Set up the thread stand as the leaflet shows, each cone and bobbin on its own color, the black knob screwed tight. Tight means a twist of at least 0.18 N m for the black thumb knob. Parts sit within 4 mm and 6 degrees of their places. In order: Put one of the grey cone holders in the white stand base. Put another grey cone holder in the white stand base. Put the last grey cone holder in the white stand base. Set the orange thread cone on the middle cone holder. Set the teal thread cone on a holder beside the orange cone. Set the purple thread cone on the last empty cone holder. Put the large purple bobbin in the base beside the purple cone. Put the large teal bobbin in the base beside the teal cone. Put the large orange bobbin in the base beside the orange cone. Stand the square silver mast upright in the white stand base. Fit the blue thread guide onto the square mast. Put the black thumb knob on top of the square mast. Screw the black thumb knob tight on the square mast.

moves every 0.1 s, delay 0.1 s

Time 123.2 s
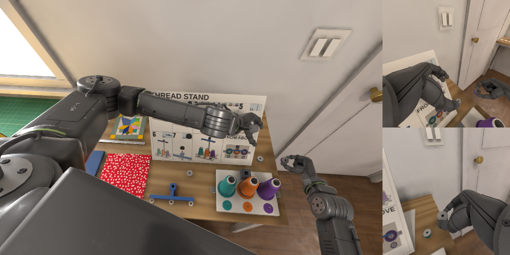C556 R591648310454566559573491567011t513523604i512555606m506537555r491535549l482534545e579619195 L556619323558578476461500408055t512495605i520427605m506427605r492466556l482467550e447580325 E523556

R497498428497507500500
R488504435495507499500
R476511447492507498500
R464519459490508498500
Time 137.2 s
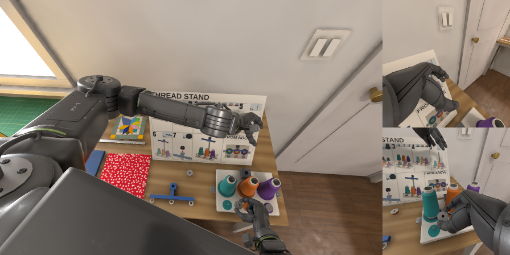C556 R541657278452579539559497580011t513522604i513554606m506537556r492535550l482534545e552610168 L556619323558578476462500408055t512495605i520427605m506427605r492466556l482467550e448580326 E523556

R486522506t500508499i500493499e494511515
R493514503497500499500i500492498e499506509
Rm500500499
Rt500506499i501493498
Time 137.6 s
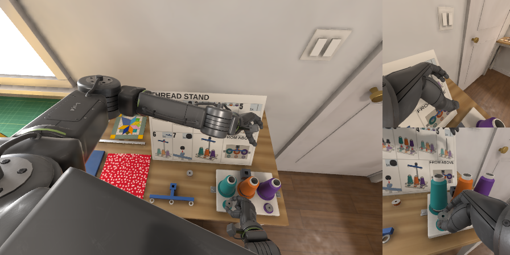C556 R537663279453581534559500581011t513522605i513554606m506537557r492535550l482534546e550613172 L556619323558578476462500408055t512495605i520427605m506427605r492466556l482467550e447580326 E523556

hold
Rm500500501
R500500499
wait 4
R500500499
hold
hold
R500501500
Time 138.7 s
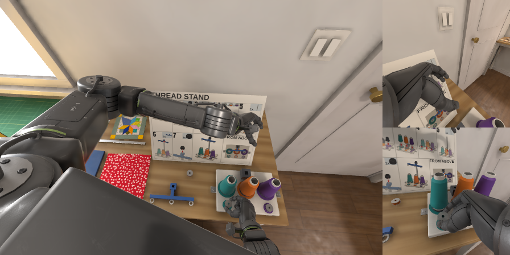C556 R537663279453582534559500581011t513522605i513554606m506537557r492535550l482534546e551613172 L556619323558578476462500408055t512495605i520427605m506427605r492466556l482467550e447580326 E523556

R501503500499500499500
R501504501
R501506500
R500506500
R500507499
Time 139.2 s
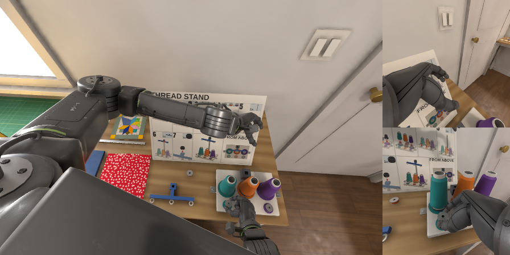C556 R538664280454582534559500581011t513522605i513554606m506537557r492535550l482534546e551613173 L556619323558578476462500408055t512495605i520427605m506427605r492466556l482467550e447580326 E523556

R500506499
R500506499
R500506499
R500507499
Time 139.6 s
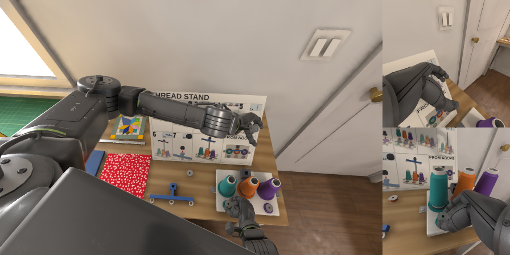C556 R538666280454582533559500581011t513522605i513554606m506537557r492535550l482534546e551614173 L556619323558578476461500408055t512495605i520427605m506427605r492466556l482467550e447580326 E523556

R500507499
R500507499
hold
R500503500
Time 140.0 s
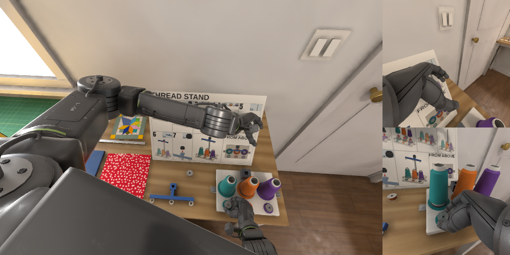C556 R538669280454582533559500581011t513522605i513554606m506537557r492535550l482534546e550614173 L556619323558578476462500408055t512495605i520427605m506427605r492466556l482467550e447580326 E523556

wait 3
Rt500503499i500497499
Rt499500500i500501500
Rt500499500
Rt500498500i500502500
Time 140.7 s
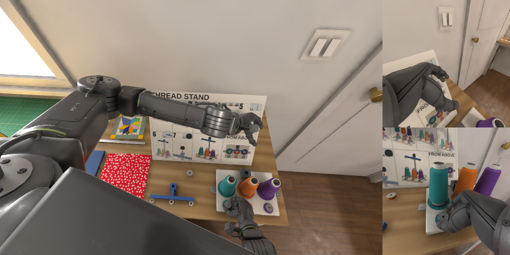C556 R538669280454582534559500581013t513521605i513555606m506537557r492535550l482534546e550614174 L556619323558578476462500408055t512495605i520427605m506427605r492466556l482467550e447580326 E523556

Rt500497500i500502500
Rt500497500i500503500
Rt500491500i500511500m500500502r500500502l500500501
R499500499t499489499i500514499m500499503r500499502
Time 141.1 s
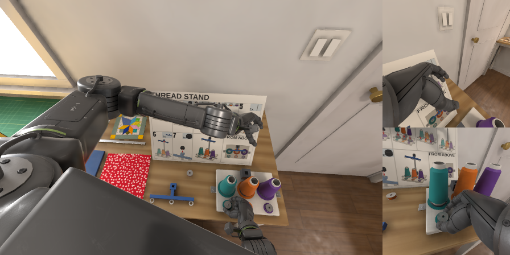C556 R538669280454582533559500581015t514519605i513556605m506537557r492535550l482534546e550614174 L556619323558578476461500408055t512495605i520427605m506427605r492466556l482467550e447580326 E523556

Rt499489499i500514499m500500504r500498503l500500501
Ri500509499r500499503l500500501
Rt500501500i500501500r500500503l500500501
Rt500504501i500496501m499500501l500499503
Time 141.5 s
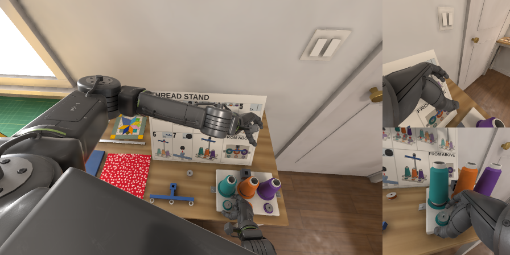C556 R537669280454582533559500581034t513508604i513571604m506537561r492533554l482534547e550614174 L556619323558578476462500408055t512495605i520427605m506427605r492466556l482467550e447580326 E523556

Rt500505501
hold
R500500499i500497500
hold
hold
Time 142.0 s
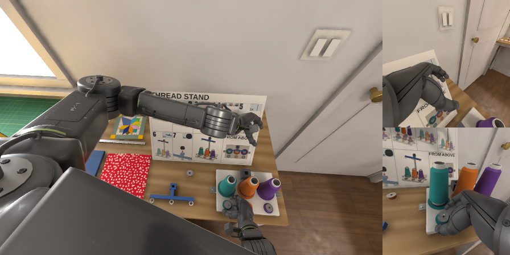C556 R538669280454582534559500581026t513513605i513566605m505537562r492534555l482533550e550614174 L556619323558578476462500408055t512495605i520427605m506427605r492466556l482467550e447580326 E523556

Ri499499500
Ri499499500
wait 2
R505491495
R510481491
R514470486499501500500
R515465482
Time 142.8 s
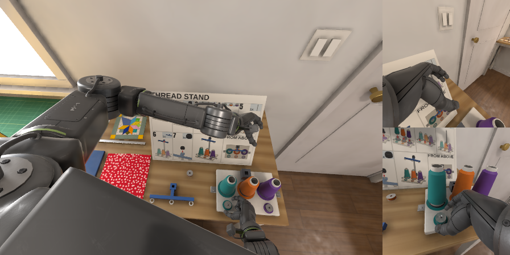C556 R539666278454582533559500581026t513513605i512565605m505537562r492534555l482533550e551613172 L556619323558578476461500408055t512495605i520427605m506427605r492466556l482467550e447580326 E523556

R510467475500503500500i500501500
R504473470501504501500
R501483475
R499491484
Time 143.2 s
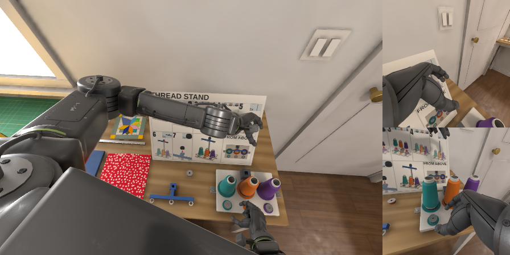C556 R542657271455582534561501579026t513513605i512566605m505537562r492534555l482533550e553608165 L556619323558578476461500408055t512495605i520427605m506427605r492466556l482467550e447580326 E523556

hold
hold
hold
hold
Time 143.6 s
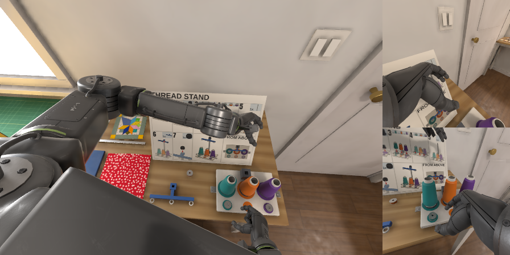C556 R542656269455582535562501578026t513513605i512566605m505537562r492534555l482533550e552604161 L556619323558578476462500408055t512495605i520427605m506427605r492466556l482467550e447580326 E523556

R499499499
R499494499e502495499 L499494498e500495500
R500486499e502487500 L499486499e500487500
R500479499e502479500 L500478499e500479500
R500475499e501474500 L500475499e500475500
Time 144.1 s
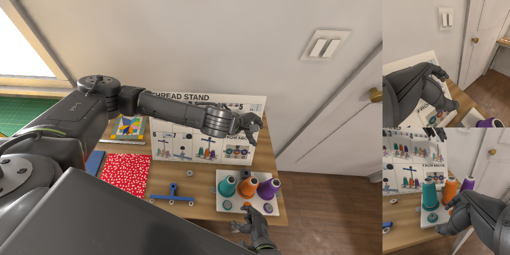C556 R542655269455582535562501578026t513513605i512566605m505537562r492534555l482533550e552603161 L556619323558578476462500408055t512495605i520427605m506427605r492466556l482467550e447579326 E523556

R500478499e501477500 L500478499e500478500
hold
L499492499
hold
